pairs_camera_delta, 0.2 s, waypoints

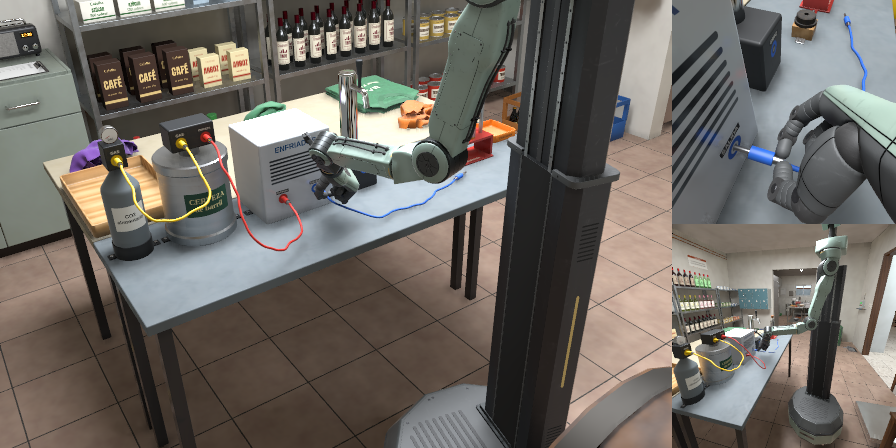R -25 -73 1902, -40 62 67, 82 -7 56, 0, tips 23 43 129, 29 65 132, 8 54 76, -13 52 68. Base. Camera 947, -4 -86 -50

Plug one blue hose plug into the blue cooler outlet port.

position x=-2 y=-1 z=-1 rotation rx=-0.1 ry=-0.1 rz=-0.1 thumb thumb_x=+1 thumb_y=+15 thumb_z=-8 index index_x=-2 index_y=-14 index_z=-9 middle middle_x=+0 middle_y=+0 middle_z=+0 ring ring_x=+0 ring_y=+0 ring_z=+0 | base forward=+0 left=+0 turn_left=+0.0
